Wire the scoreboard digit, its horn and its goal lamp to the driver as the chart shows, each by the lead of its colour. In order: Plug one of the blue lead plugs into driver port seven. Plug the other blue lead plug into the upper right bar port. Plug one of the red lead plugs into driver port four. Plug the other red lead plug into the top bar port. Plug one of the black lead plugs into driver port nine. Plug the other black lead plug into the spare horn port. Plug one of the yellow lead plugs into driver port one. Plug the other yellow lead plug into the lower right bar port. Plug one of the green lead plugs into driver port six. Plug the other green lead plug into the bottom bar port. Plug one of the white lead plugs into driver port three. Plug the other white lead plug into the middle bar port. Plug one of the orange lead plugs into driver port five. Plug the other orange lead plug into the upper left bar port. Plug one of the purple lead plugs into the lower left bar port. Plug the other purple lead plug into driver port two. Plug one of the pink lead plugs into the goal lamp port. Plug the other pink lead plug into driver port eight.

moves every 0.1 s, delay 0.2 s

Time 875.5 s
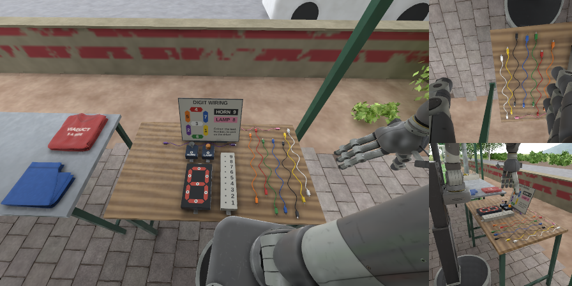C553 R640632321500600500402500518152t500408676i530590678m500590678r470590678e573530255 E510553

hold
B498500497
B494500489
B489500478
B484500468
R501500498 B478501458
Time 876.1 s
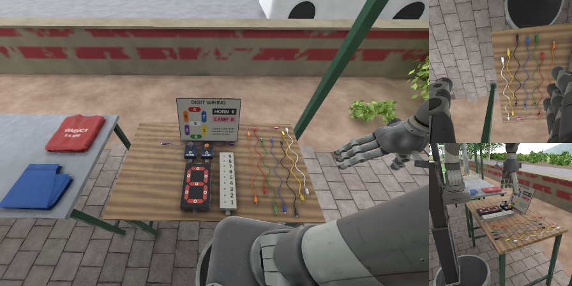C553 R640632321500600500402500518152t500408676i530590678m500590678r470590678e573530255 E510553

B474501449
B470502443
R500499499 B466502436
B463502431
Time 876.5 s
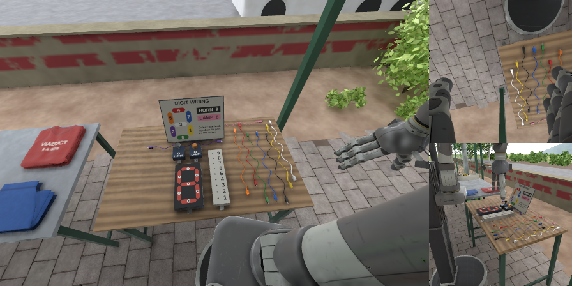C553 R640633321500600500402500518152t500408676i530590678m500590678r470590678e573530255 E510553

B462503427
B460503423
R500500500 B460503424
B460503425
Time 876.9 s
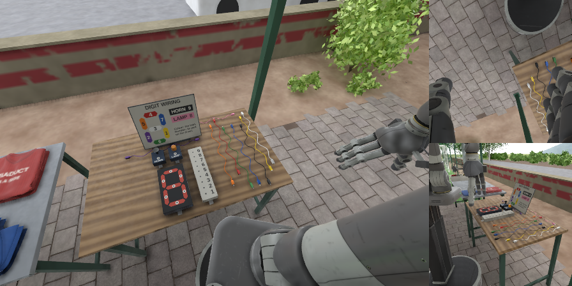C553 R640632320500600500402500518152t500408676i530590678m500590678r470590678e573530255 E510553

B461503427
B463503430
B466503435
B469502442
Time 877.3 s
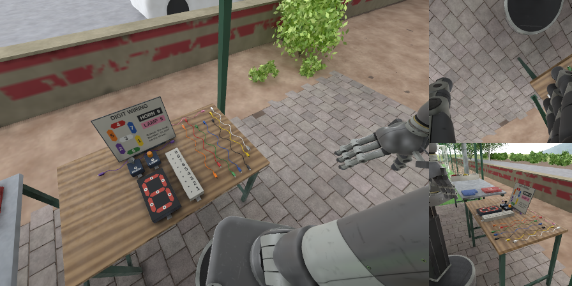C553 R640632320500600500402500518152t500408676i530590678m500590678r470590678e573530256 E510553

B473502450
R499500501 B477502457
B482501466
R499500501 B487501476
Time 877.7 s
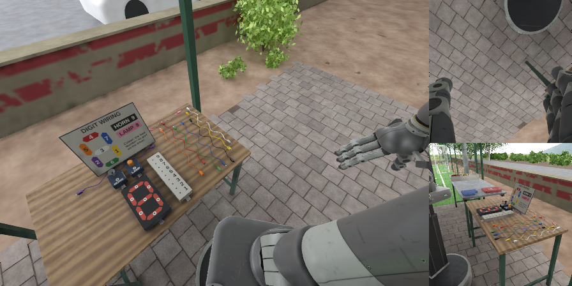C553 R640632320500600500402500518152t500408676i530590678m500590678r470590678e574530256 E510553

R499500502 B492501485
R499500502
B501501503
B503501510
